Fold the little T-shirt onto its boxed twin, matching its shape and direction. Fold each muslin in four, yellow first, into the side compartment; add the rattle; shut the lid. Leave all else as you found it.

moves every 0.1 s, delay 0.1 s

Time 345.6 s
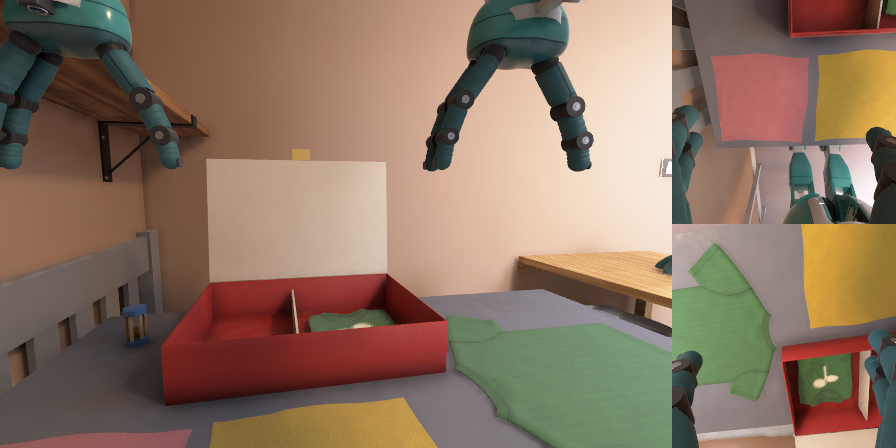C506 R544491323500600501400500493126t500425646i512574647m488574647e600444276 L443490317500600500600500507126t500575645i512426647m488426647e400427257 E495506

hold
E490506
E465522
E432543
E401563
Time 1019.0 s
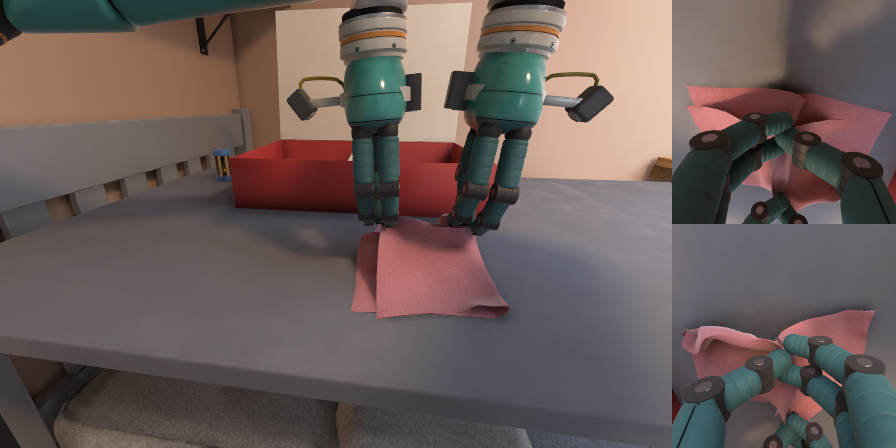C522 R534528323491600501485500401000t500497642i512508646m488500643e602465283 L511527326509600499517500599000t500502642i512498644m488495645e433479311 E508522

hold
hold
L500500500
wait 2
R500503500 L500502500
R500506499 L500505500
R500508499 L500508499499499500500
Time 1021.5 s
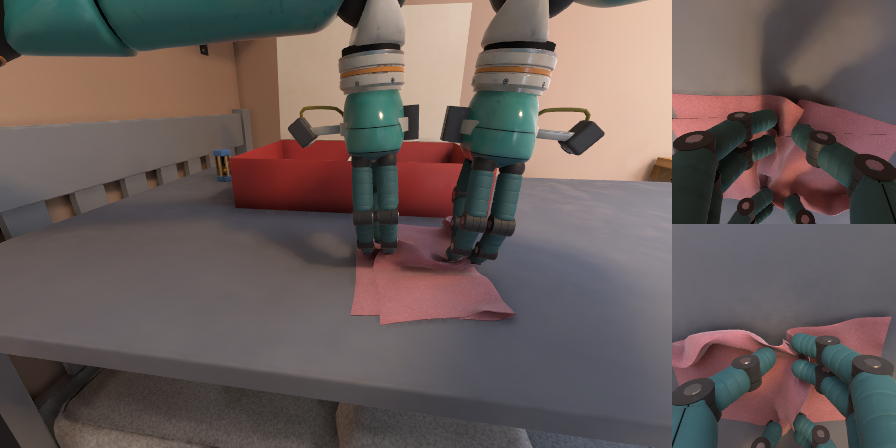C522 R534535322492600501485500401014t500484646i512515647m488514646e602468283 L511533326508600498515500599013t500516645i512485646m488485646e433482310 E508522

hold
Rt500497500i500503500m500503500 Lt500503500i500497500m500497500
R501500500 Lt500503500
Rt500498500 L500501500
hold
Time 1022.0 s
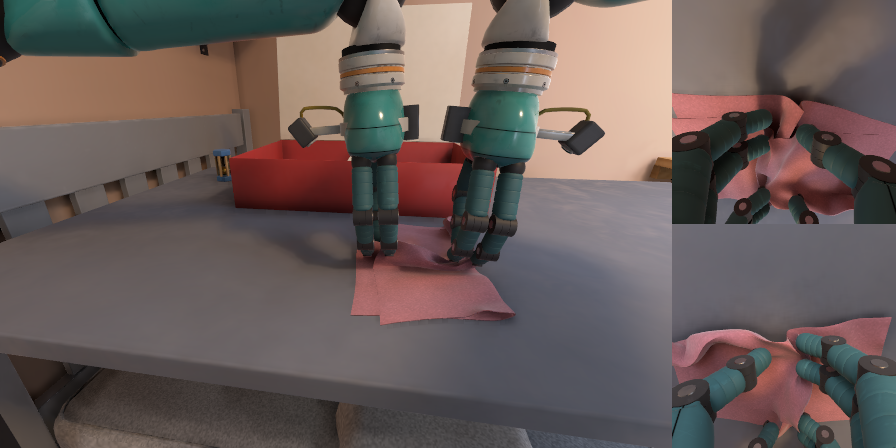C522 R534535322492600501485500401020t500481646i512518647m488517646e602468283 L511533326508600498515500599020t500519645i512482646m488482647e433482310 E508522

R500501500t500497500i500503500m500503500 Lt500503500i500497500m500497500
Rm500503500
hold
hold
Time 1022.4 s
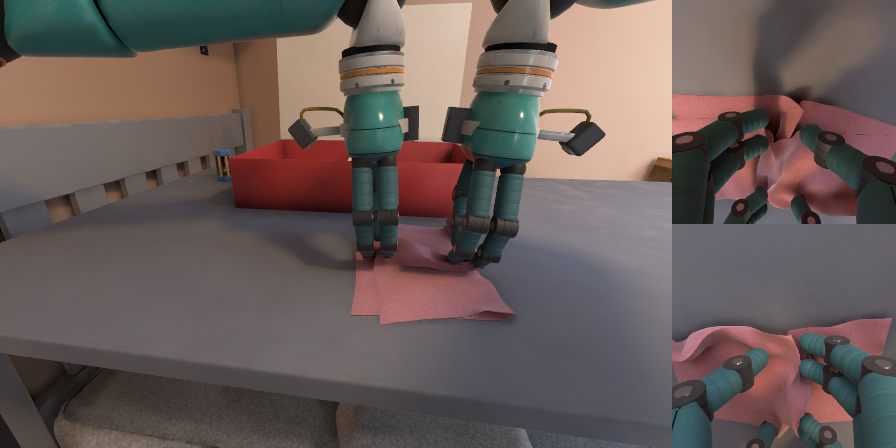C522 R534535322492600501485500401026t500478646i512521647m488521647e602468283 L511533326508600498515500599026t500522645i512479647m488479647e433483310 E508522

Rt500497500i500503500m500503500 Lt500503500i500497500m500497500
hold
Rt500498500
hold
R501500500t500497500i500503500m500503500 Lt500503500i500497500m500497500
Rm500503500 L500501500
hold
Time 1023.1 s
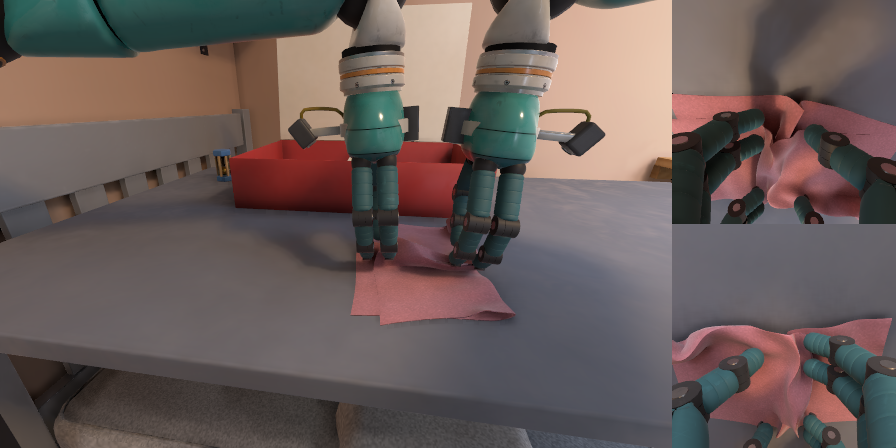C522 R535535322492600501485500401034t500474646i512525647m488525647e602468283 L511533326508600498515500599034t500526645i512475647m488475647e433483310 E508522

hold
hold
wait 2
R500500499t500493500i500508500m500508500 L501500500500501500500t500503500i500496500m500496500
R499500499 L502500500500502500500
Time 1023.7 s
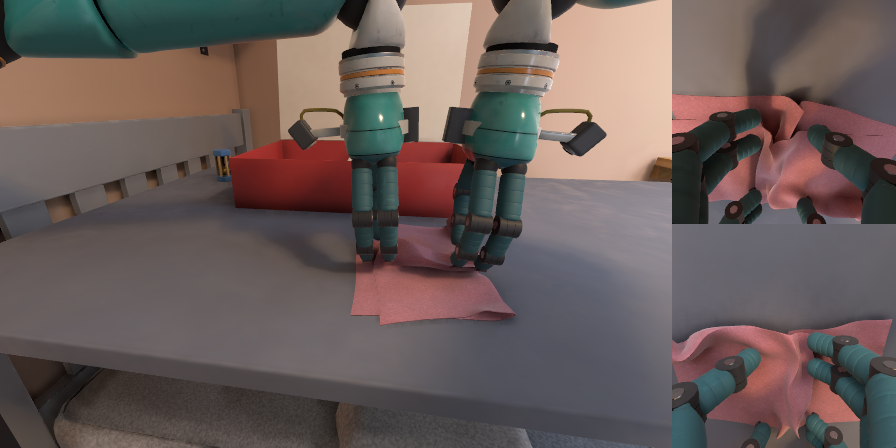C522 R535535322492600501485500401038t500472646i512527647m488527647e603468283 L511533326508600498516500599037t500528645i512473647m488474647e434483310 E508522

R499501499 L502500500500503500500t500503500i500497500
R499501499499500499500 L502501501499504500500
R499501498i500501500 L503501501499504499500
R498500499 L503501501499504499500
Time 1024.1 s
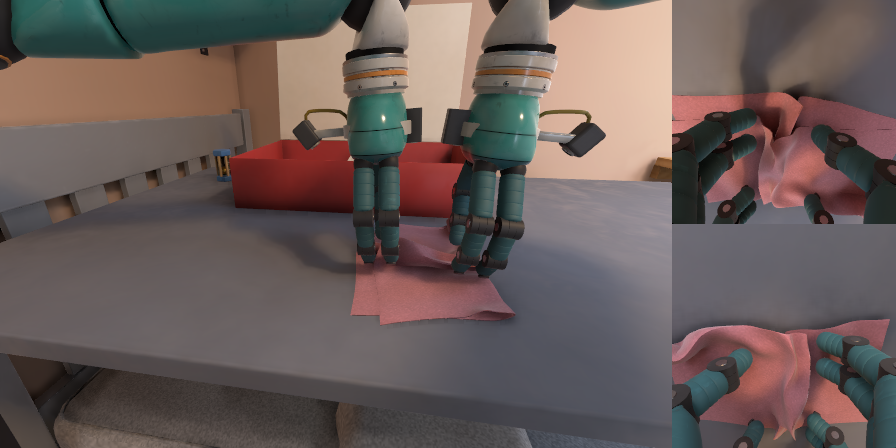C522 R534535321493600500485499401050t500466646i512534647m488533647e602468283 L512534326509600497521501598043t500531645i512471647m488470647e435483310 E508522

R499500499499500500500 L503501500500505499500
R499501499t500498500i500501500m500501500 L503500500500505500500
R499504499 L503500500500503500500
R500506499t500496500i500504500m500504500 L502501500499502500500t500502500i500498500m500499500
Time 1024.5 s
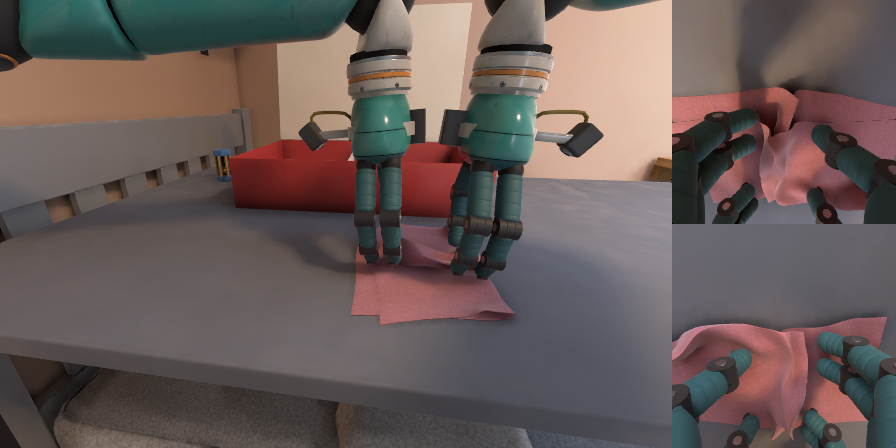C522 R534536321493600500485498401052t500465646i512534647m488534647e601469283 L513534326509600496527502596043t500531645i512471647m488470647e436483310 E508522

R500506499 L501504500
R500504498t500496500i500504500m500504500 L500506500500501500500t500503500i500497500m500497500
R499502497t500496500i500504500m500504500 L500506499
R500502497t500496500i500504500m500504500 L500504498t500503500i500497500m500496500
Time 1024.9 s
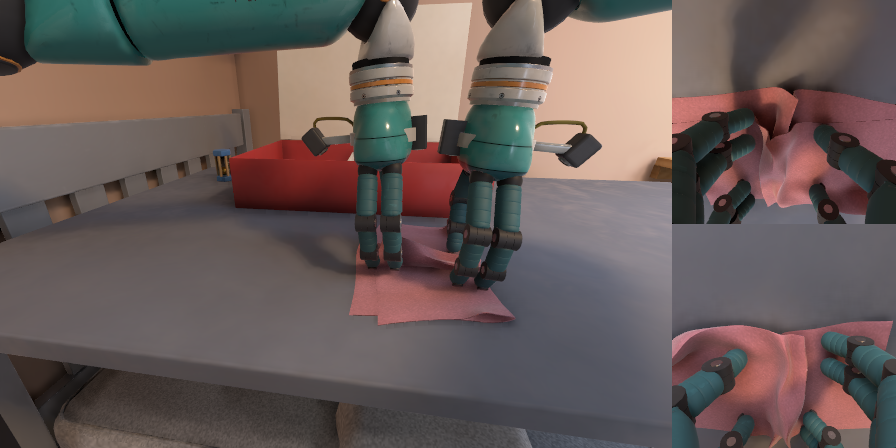C522 R533538320493600500485499401061t500460646i512538647m488539647e602470283 L513536326509599495529502596048t500533645i512468647m488468647e436484310 E508522

R500501497t500494500i500507500m500505500 L499502498i500497500
R500501497t500494500 L499502498t500504500i500495500m500496500
R500501497t500492500i500509500m500505500 Li500494500
R500501497t500493500i500507500 L499502498t500505500i500493500m500496500
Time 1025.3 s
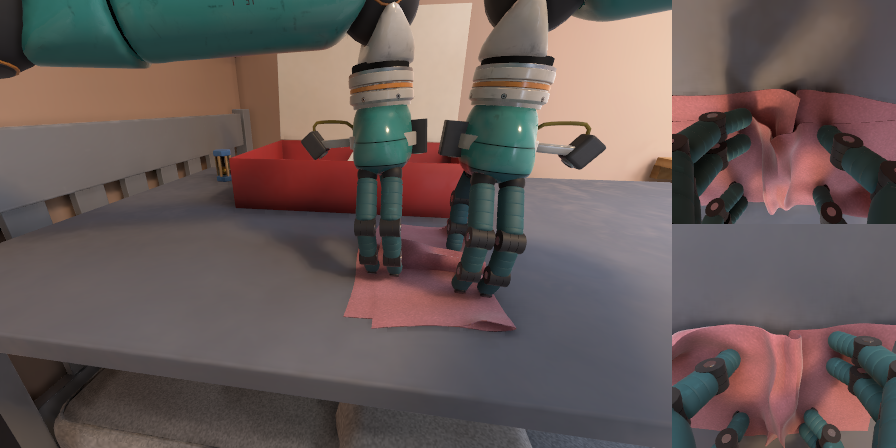C522 R533538319493600500485499401074t500453645i512545647m488544647e602470283 L513536325509599495529502596055t500536645i512465646m488464647e436484310 E508522

R500501497t500491500i500509500m500505500 L499502498t500505500i500493500
R500501498t500492499i500508499m500505500 L499502498t500506500i500492500m500496500
R500501498t500492499i500509499m500506500 L499502498t500506501i500493501
R499501497t500493499i500507499m500506500 L499501498t500507501i500493501m500496500
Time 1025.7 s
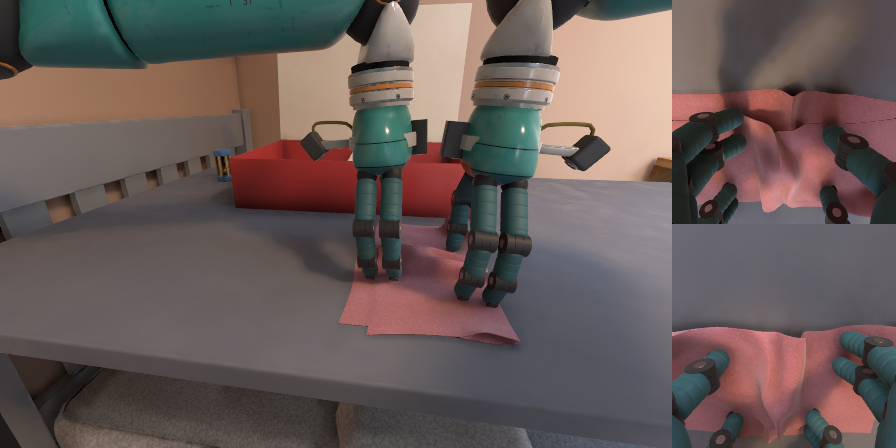C522 R533538317493600500485499401090t500444645i512555646m488549647e603470283 L513536324509599496529502596065t500541645i512458646m488461647e435484310 E508522

R499500497t500494500i500502501m500505500 L499501498t500506500
R500500497t500495500i500499501m500504500 Lt500506500i500495500m500497500
R500499498t500496500m500503500 L499500499i500496500
R500497500t500496500i500501500m500504500 L499499500t500505500i500495500m500497500
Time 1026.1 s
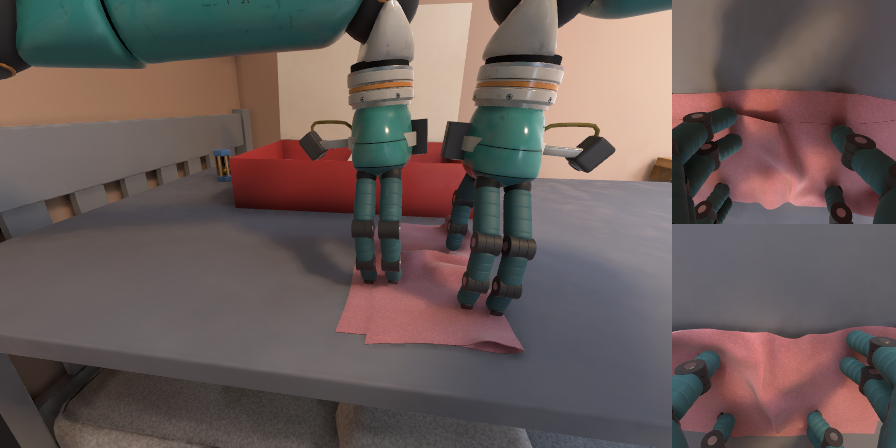C522 R533538316493600500485498401099t500439645i512555647m488554647e603470282 L513536323509599495529502596075t500548646i512453647m488458647e435484310 E508522

R500495501t500498500 L499496500m500497500
R500493500t500501501i500503500m500504500 L500493500t500502500i500499500m500496500
R500492500t500503501 L500492500t500499500i500502500
R500493500i500502500 L500493500t500498500
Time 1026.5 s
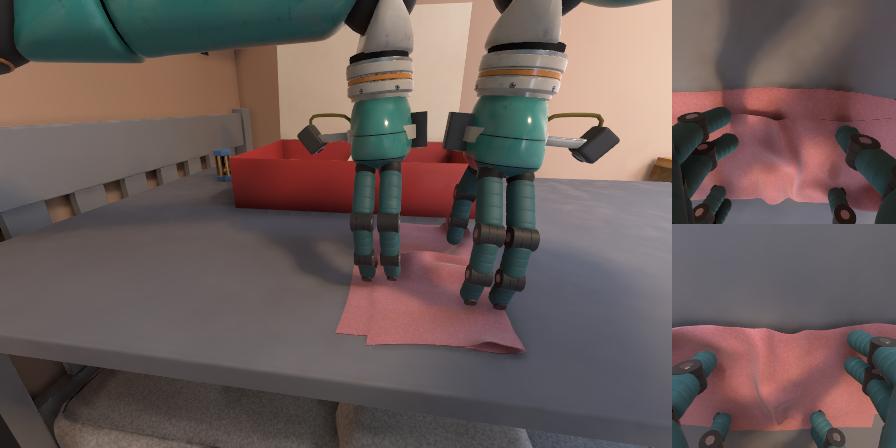C522 R533535316493600500485498401102t500439645i512558647m488558647e603468282 L513534323509599495529502596080t500550646i512451647m488454647e435483310 E508522

R500496500 L500495500
hold
R500500500 Lt500499500
hold
Rt500505500i500496500m500497500 Lt500496500i500504500m500504500
R500500501t500512500i500488500m500489500 L500500501t500489500i500512500m500512500
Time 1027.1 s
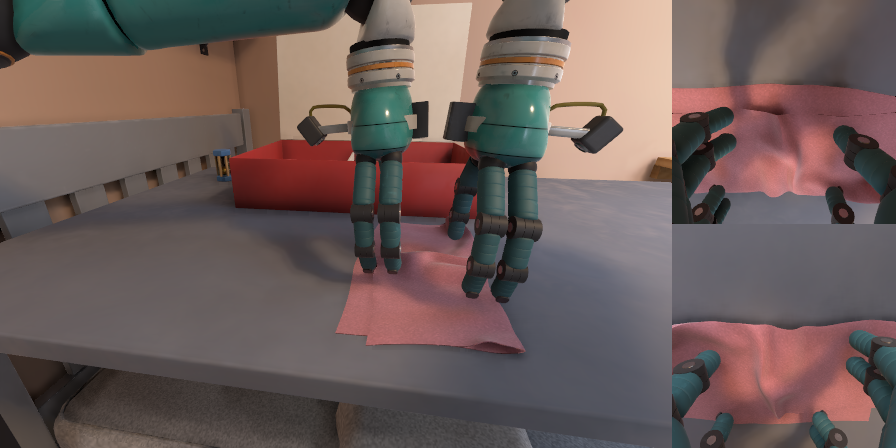C522 R533534316493600500485498401100t500441646i512558647m488558647e603468282 L513532323509599495529502596076t500547646i512454647m488454647e435482310 E508522

L500501501500499500500t500489500
R500501502t500508500i500488500m500489500 L500501501500498500500t500490500i500512500m500512500
R501501502500501500500t500505500i500488500m500489500 L499501501t500496500i500505500m500505500
R501501502t500504500i500488500m500489500 L499501501500498500500t500495500i500505500m500505500
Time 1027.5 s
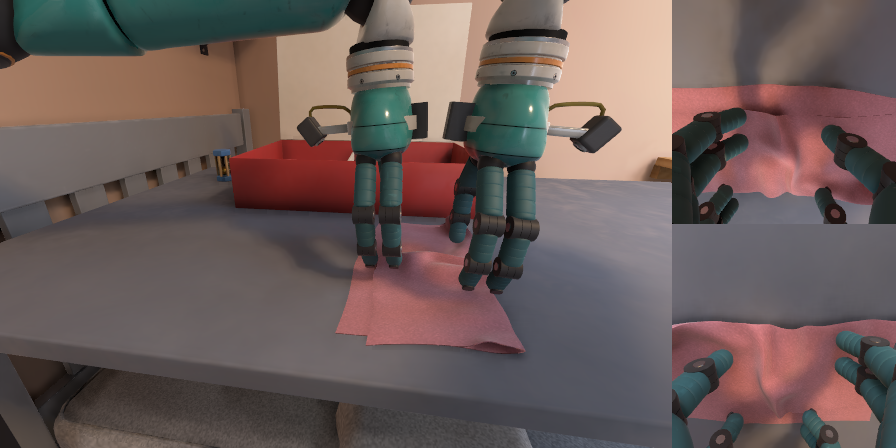C522 R533534317493600500484498401075t500452646i512544647m488545647e603468283 L513533324509599495527502596052t500536646i512466647m488467647e435482310 E508522

R501500503500501500500t500505500i500488500m500488500 L499501501500498500500t500499500i500501500m500501500
R501501503500501500500t500507500i500494500m500489500 L499501501500498500500t500493499i500506499m500505499
R501501503500501501500t500509500i500495500m500495500 L499501501500498500500t500497500i500502500m500502500
R501501503500501501500t500511500i500496500m500495500 L499501501500498500500t500493499i500505499m500506499
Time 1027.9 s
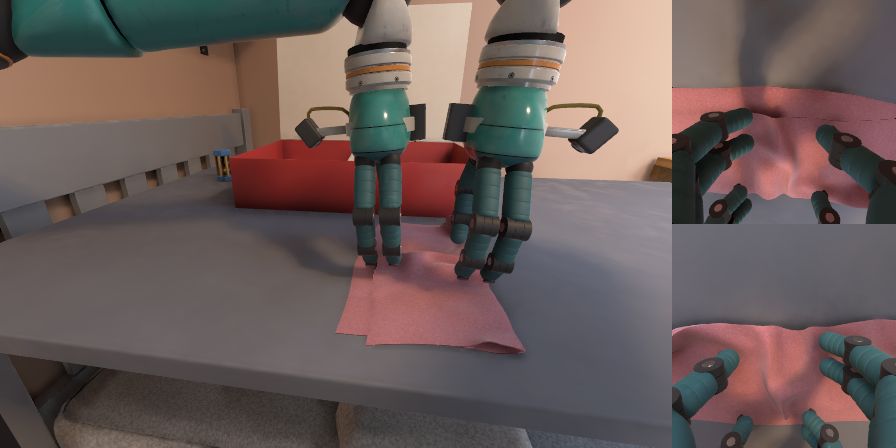C522 R534534318493600500483498401058t500458646i512534647m488533647e603468282 L512533324509599496524502597045t500532645i512470646m488470646e434483310 E508522

R501500503500501500500t500502499m500497499 L499501501500498501500t500500501i500500501m500499500
R501500503500501500500t500509498i500490498m500490498 L499501501500498501500t500501500i500499500m500499500
R501501503500501500500t500502500i500499500m500499500 L499500501500497500500i500499500
R501501503500501500500t500510499i500494499m500494499 L499501501
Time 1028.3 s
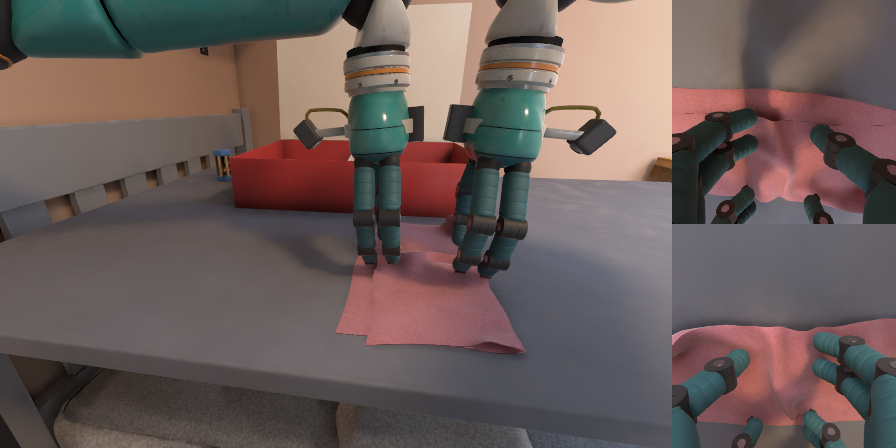C522 R534535320492600500481498402041t500468645i512527646m488526646e603468283 L512533325509600496520502598043t500531646i512470647m488471646e434483310 E508522

R501501503500501500500t500501501i500503501m500504501 L499501501500498500500
R501500503500501501500 L499501501500498501500
R501500503500501501500 L499501501500498501500
R501501503500501500500i500502500 L500501501500498500500
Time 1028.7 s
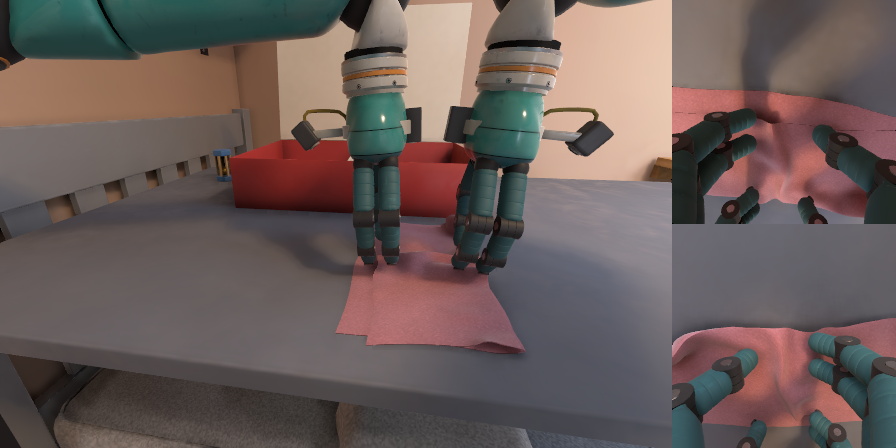C522 R535535321491600500480498402042t500470645i512528647m488529647e603469282 L511534325508600496518502598043t500531645i512470646m488470646e434483310 E508522

R501501503500501500500
L499500501499499500500
R500500502 L499500501499499500500
R500500501 L500500500500499500500
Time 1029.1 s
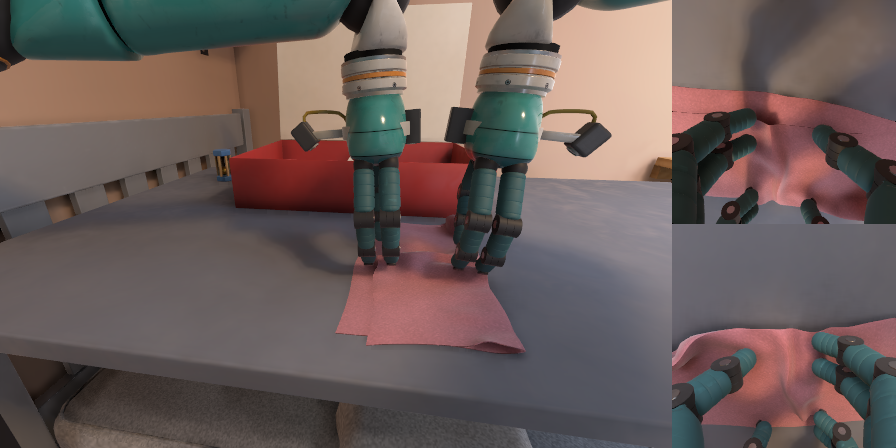C522 R535535322491600500479498402044t500469646i512530647m488530647e603469283 L511534325508600496516503599043t500531645i512471646m488470646e434483310 E508522

hold
R500500500500501500500 L500500500
hold
hold
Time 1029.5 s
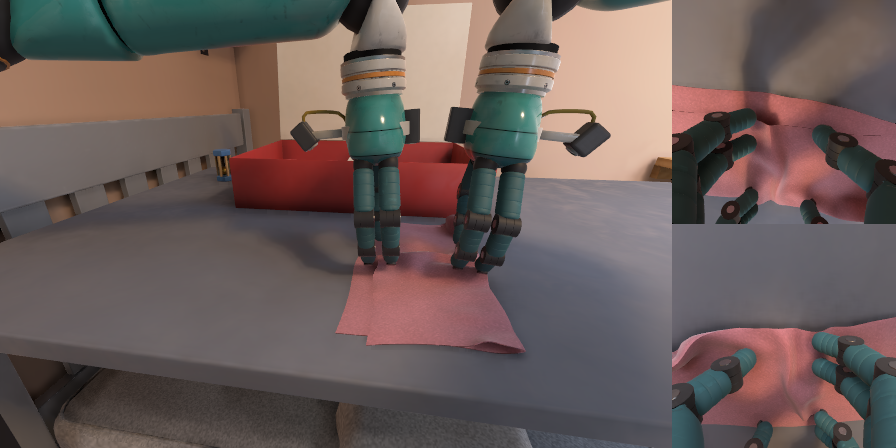C522 R535535322491600500478498402044t500469646i512530647m488530647e603469283 L511534325508600496515503599043t500531645i512471646m488470646e434483310 E508522

L500501500
R502503499500503500500 L500504500
R503507499499505500500 L500507499
R502507499 L500506499
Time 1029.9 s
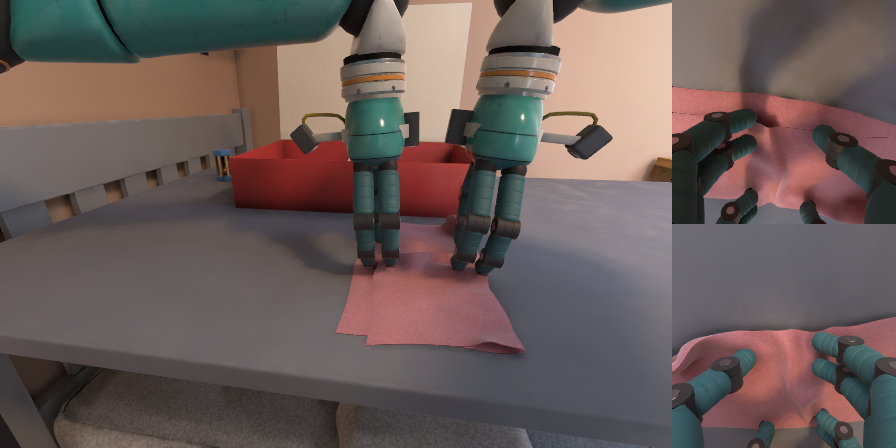C522 R536536322491600500474497403044t500469646i512530647m488530647e603470282 L511535325508600496515503599043t500531645i512471646m488470646e434484310 E508522

R500505500500501500500 L500504499
R499504500 L500504500
R500504499 L500504500
R500504499
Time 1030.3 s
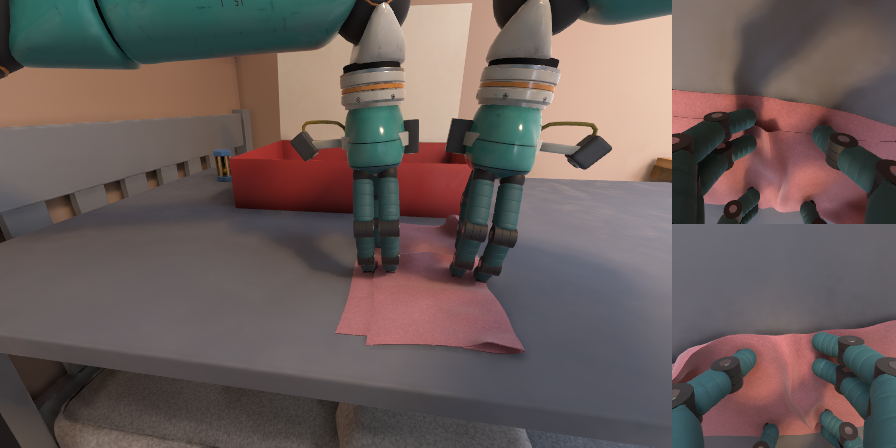C522 R535538322491600500473498404044t500469645i512530647m488530647e603470282 L511536325509600497515502599043t500531645i512470646m488470646e434484310 E508522

Ri500499500m500499500 L500504500
R500504499t500504499i500497499m500496499 L500504499t500496500i500503500m500503500
Rt500509498i500493499m500492499 Lt500491498i500507499m500507499
R500504498t500517496i500488497m500488497 L500504498t500484496i500512498m500512498
Rt500521493i500484496m500484496 L500503498t500482495i500513497m500513497
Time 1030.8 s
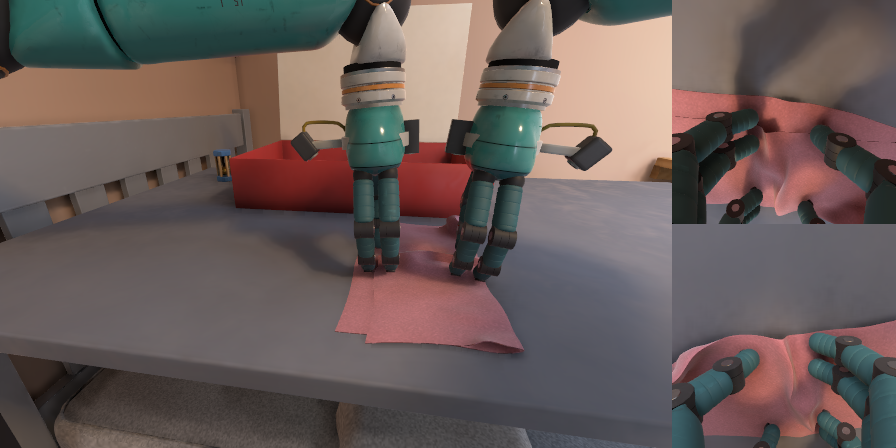C522 R535538321491600500474498404024t500480643i512522644m488521645e603470282 L511537325508600496515503599025t500521643i512478645m488478645e434484310 E508522

R500503498t500517495i500486497m500486496 L499502498t500481494i500516496m500515496
Rt500507499i500492499m500493499 L500502499t500490497i500510498m500510497
R499501498t500499502i500498501m500499501 L500502499t500498501i500504500m500504500
R500502498t500496503i500501502m500501502 Lt500503503i500500502
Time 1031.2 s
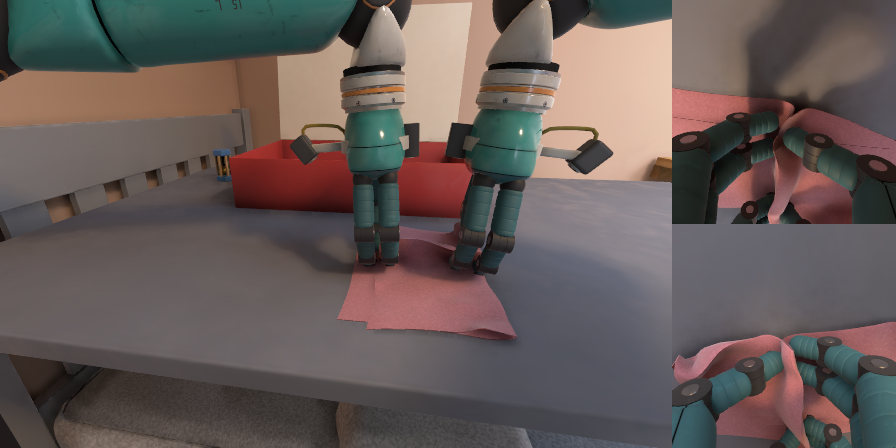C522 R535538321491600500474497404003t500491640i512511642m488512643e603471282 L511537324508600496515503599002t500508639i512489642m488489642e434485310 E508522

R500503498t500494503i500504503m500503502 L500502498t500506504i500497503m500497503
Rt500492504i500507504m500505502 L500503498t500508504i500493504m500494503
R500503499t500489504i500510504m500507502 L500504498t500510504i500490504m500492503
R500504498t500491504i500509504m500505502
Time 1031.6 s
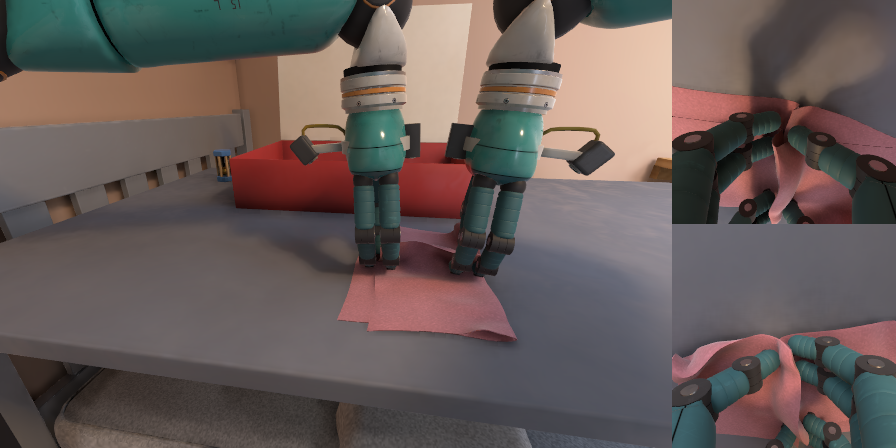C522 R535537319491600500474498404013t500486643i512513644m488517646e603470281 L511536323509600496515502599011t500514643i512487644m488484646e434484309 E508522

Rt500491503i500509503 L499505499t500509504i500490504m500494502
R500505499t500494503i500506503 L499504499t500506503i500494503m500498501
R500504499t500500501i500501501m500497499 L499504499t500501501i500499502m500502500
R500504498t500506499i500496500m500493498 L499505499t500495499i500503500m500506498
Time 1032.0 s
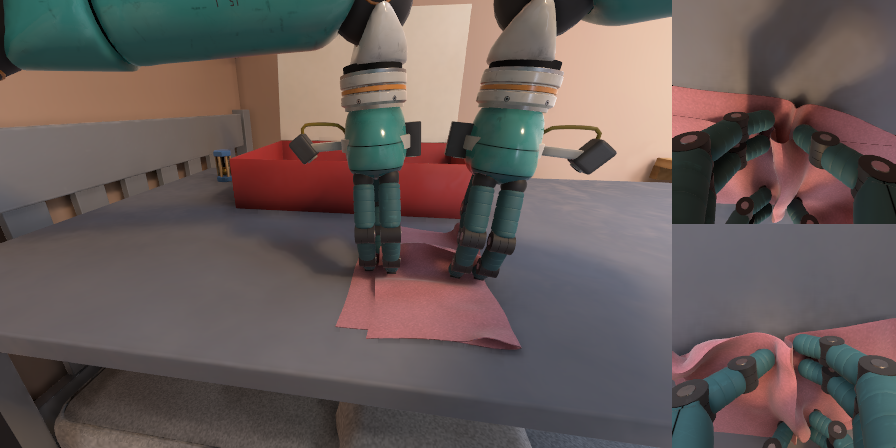C522 R535537319491600500474498404016t500484644i512515645m488518646e603470282 L511535322509600496515502599015t500516644i512485645m488482647e433484309 E508522

Rt500513495i500490497m500488496 L499504499t500490496i500507498m500511496
R500503498t500518492i500486495m500485494 L499504498t500484493i500511496m500513495
Rt500515493i500488496m500487495 Lt500485493i500512496m500513495
R500502499 L500502499t500489495i500510497m500510497
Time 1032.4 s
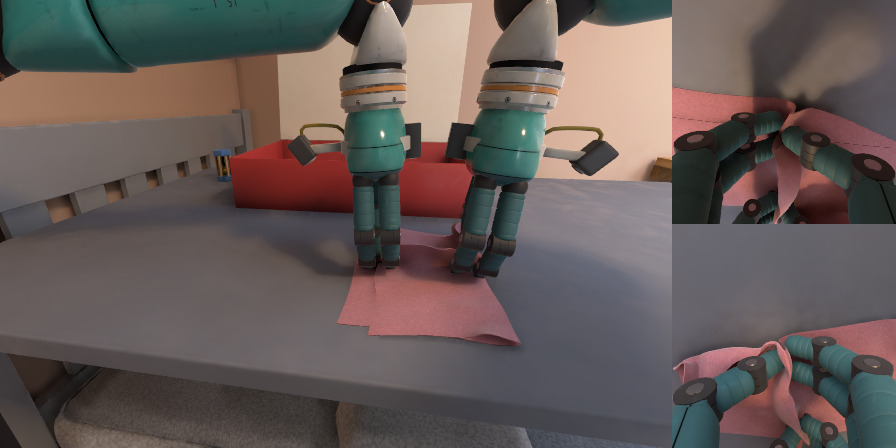C522 R535538319491600500474497404000t500493641i512509643m488509643e604471282 L511537322508600496515503599000t500505640i512492643m488493643e433485310 E508522

R500503498t500511495m500491497 Li500508498
R500503498t500512494i500490496m500490496 L499503498t500490496i500508497m500509497
R500503498t500513494i500489496m500489496 Lt500489495i500509497
R500503498 L499504498m500510496
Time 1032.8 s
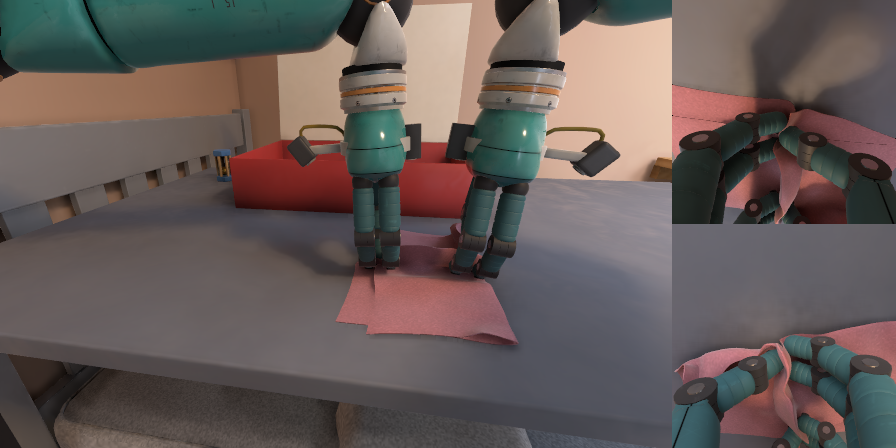C522 R534538318491600500474498404000t500492642i512508643m488509644e604471282 L511537322509600496515502599000t500505641i512494643m488493644e433485309 E508522

R500504497t500514493 Lt500488494i500510496
Ri500489496m500489495 L499504498t500487494m500511495
R500504497 L499504497
hold
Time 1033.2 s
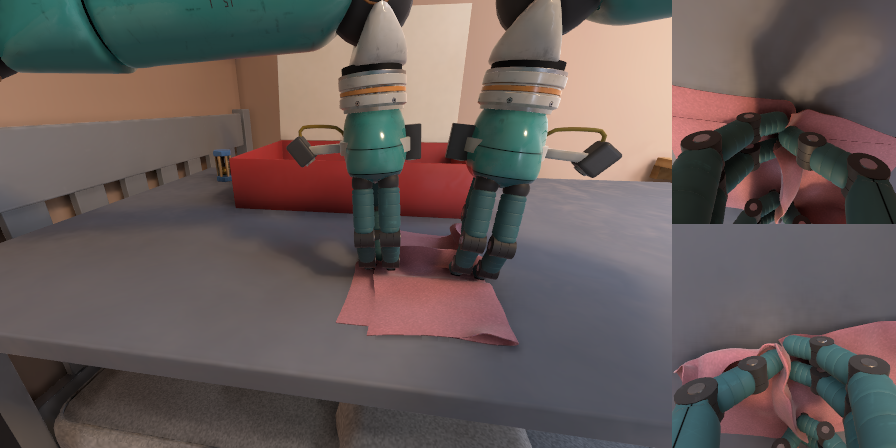C522 R534538318491600500474498404000t500492642i512507643m488508644e604471282 L511537321509600496515502599000t500505641i512495643m488494644e433485309 E508522

R500504498t500515493 Li500510496
Lm500512495
R500503498i500489496 Lt500487493
Rm500488495
R500504499
Ri500488495
Rt500515492 L500503499i500511496
hold
Lt500486493
L500504499
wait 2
Lm500512494
hold
R500502499 L500503499
R500500499 L500500499
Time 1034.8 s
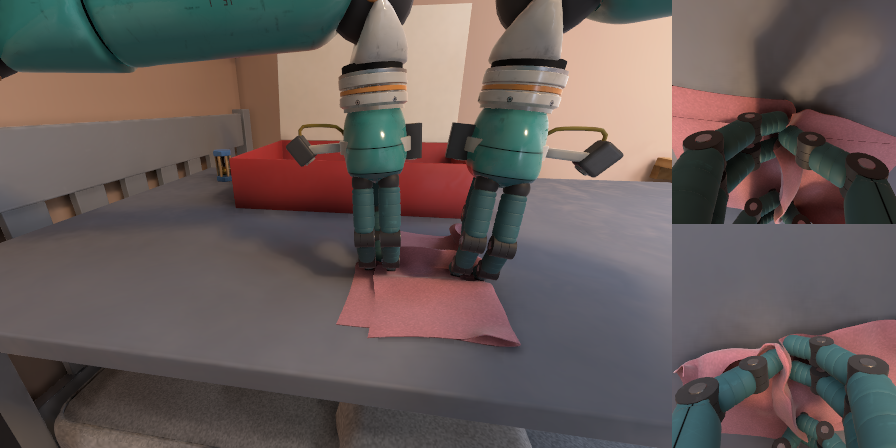C522 R534538317491600500474498404000t500493642i512507644m488508644e604471282 L511537321508600496515502599000t500505642i512495644m488494644e433485310 E508522

R501496500500499500500 L500496499500500500500i500511495
R501492500500498500500m500488495 L500493500m500513494
R500489501500498500500t500515492i500488495 L500490501501500500500t500485492
R500488501501498500500 L500488501
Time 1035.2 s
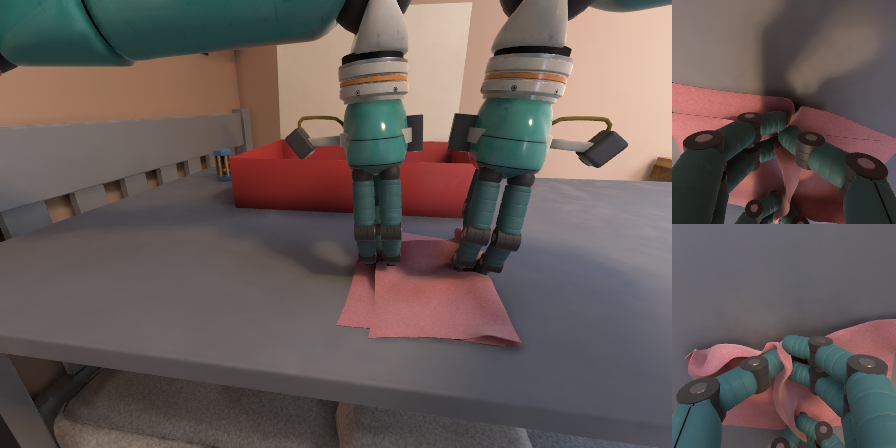C522 R534535317491600500476498403000t500493642i512507644m488507644e604469282 L511534321508600497515502599000t500504642i512495644m488494645e433484310 E508522

R500488501501498500500 L500487501i500512495
R500488501501497500500 L500487500
R500488501 L500488500m500514494
R500489501500498500500 L500489501501500500500i500513494
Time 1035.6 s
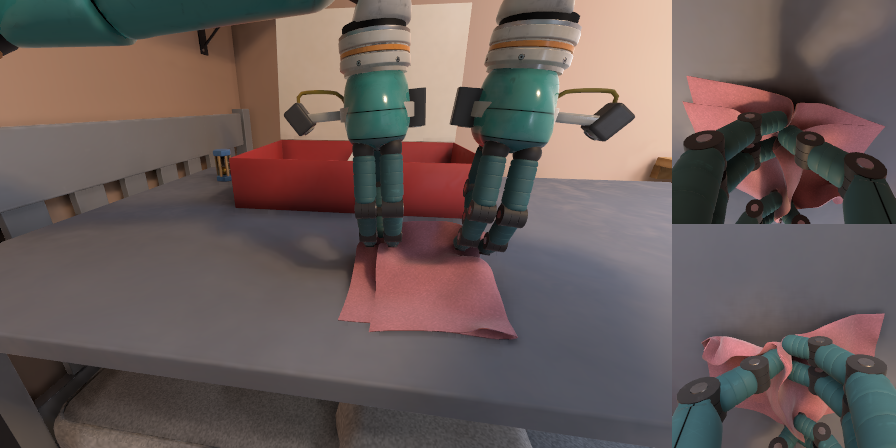C522 R534530318491600501479499402000t500493642i512507644m488507644e604466281 L511528321508600497515501599000t500504642i512494644m488493645e433481310 E508522

R500491501500498500500 L500491501
R500492501 L500493500
R500495500500499500500 L500496500
R500498500 L500498500t500484491m500514493
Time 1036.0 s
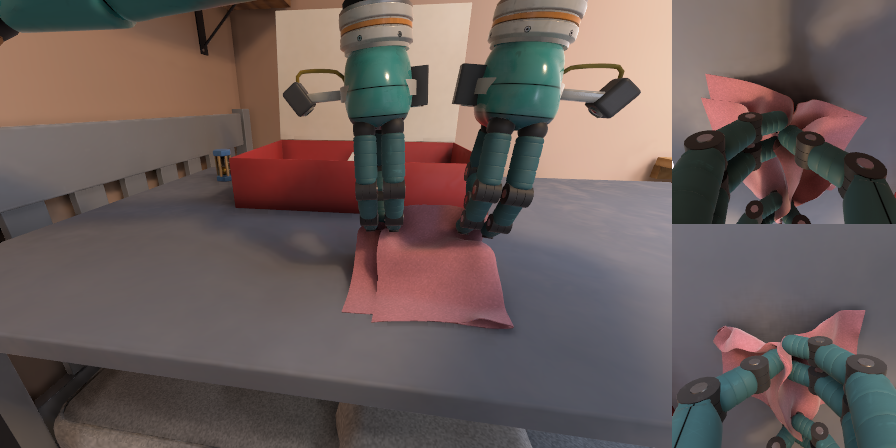C522 R534526318491600501481499402000t500493642i512507644m488507644e604465281 L511525321508600498515501599000t500504642i512495644m488494645e433479311 E508522

hold
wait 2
R500496501501500500500 L500496501501499500500
R500492501 L500492502502499500500
R500489501502499499500 L500489503502500499500
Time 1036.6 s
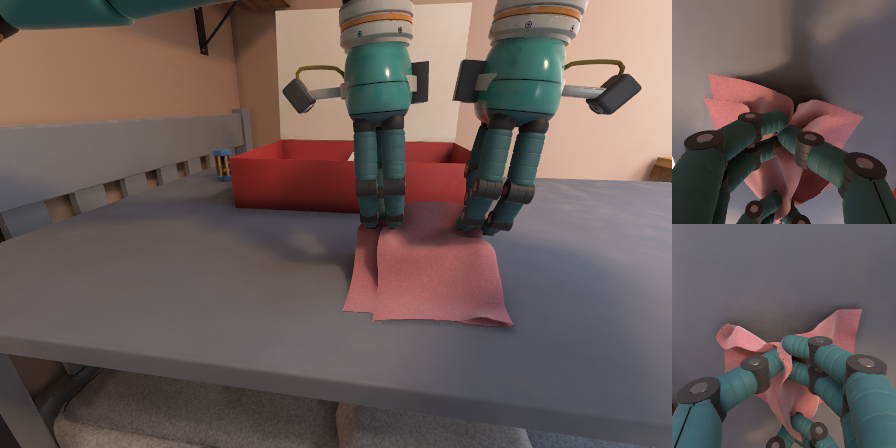C522 R534525318491600502481500402000t500493642i512507644m488507644e605464281 L511524321508600499515500599000t500504642i512495645m488494645e433478311 E508522

R500488502503499499500 L499488503502500499500
R500486503503499500500 L499486503502500500500
R500484503503499500500 L500485503503500500500
R500483503503499499500 L500483504503500500500
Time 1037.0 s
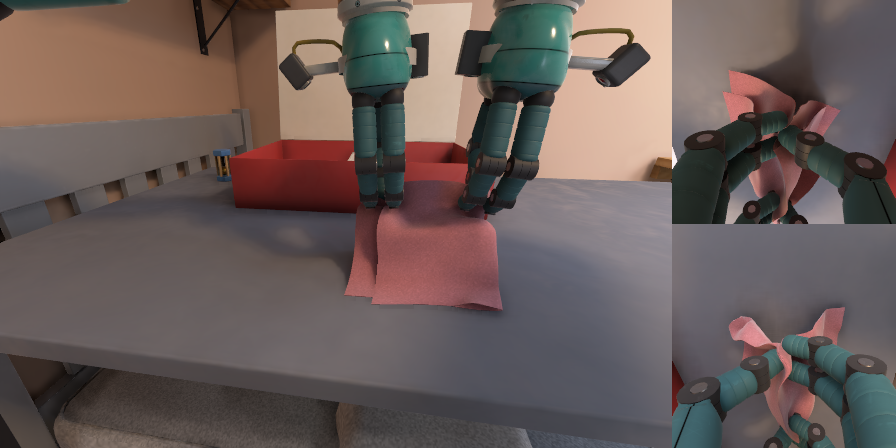C522 R534518320492599506483505402000t500493642i512507644m488507644e605461281 L511517323509600503515496599000t500504642i512495645m488494645e433474311 E508522

R500483504503499499500 L500483505503500499500
R500483504503499499500 L500483506504499499500
R500483504504500499500 L500483506504499500500
R500484505504500499500 L500484505504500500500
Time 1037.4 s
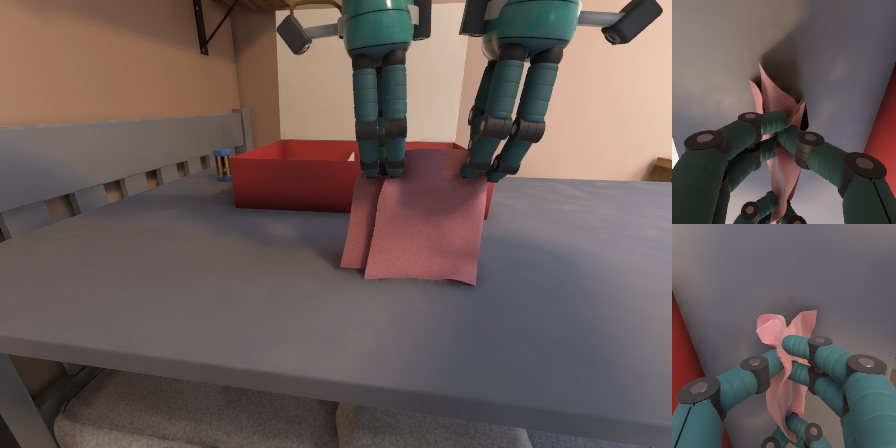C522 R534512321493599510484509402000t500493642i512507644m488507644e604457281 L511511325510599508514491599000t500504642i512495645m488494645e433470312 E508522

R500484505504500500500 L500484505504500499500
R500485505504500500500 L500485505504500499500
R501487505503501499500 L500487505503499500500
R501490505503501499500 L500489504503499500500
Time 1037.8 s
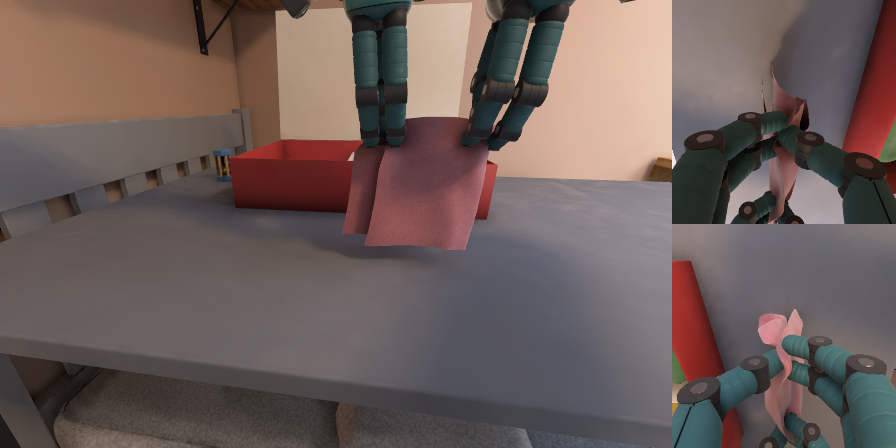C522 R534505323494598516484515402000t500493642i512507644m488507644e604454281 L510504327511598514514485598000t500504642i512495645m488494645e433466312 E508522

R500492504 L500492503
R500495502501500500500 L500495502501500500500
R500498500
hold
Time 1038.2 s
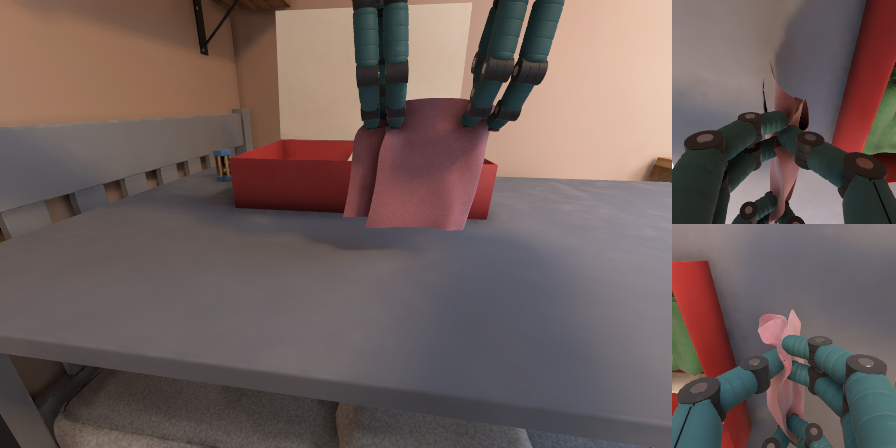C522 R534502325494598518483517403000t500493642i512507644m488507644e604453281 L511501328511598516513483598000t500504642i512495645m488494645e433465312 E508522

hold
hold
hold
hold
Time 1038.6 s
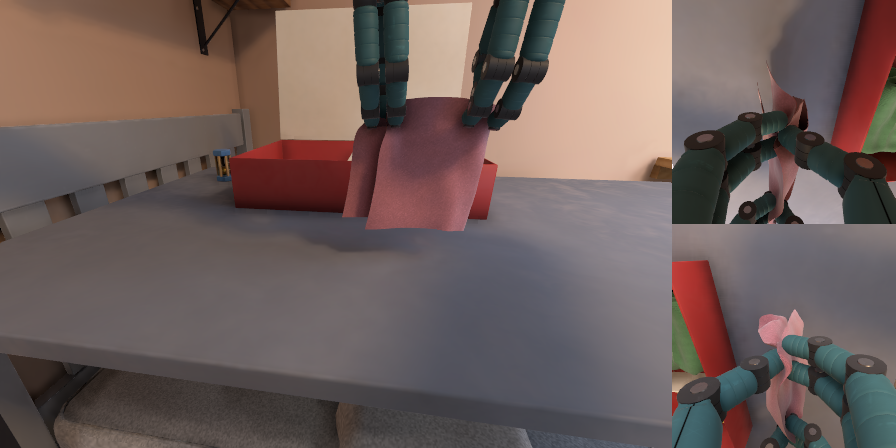C522 R534502325494598518483517403000t500493642i512507644m488507644e604453281 L511501328511598516513483598000t500504642i512495645m488494645e433465312 E508522

hold
hold
hold
hold
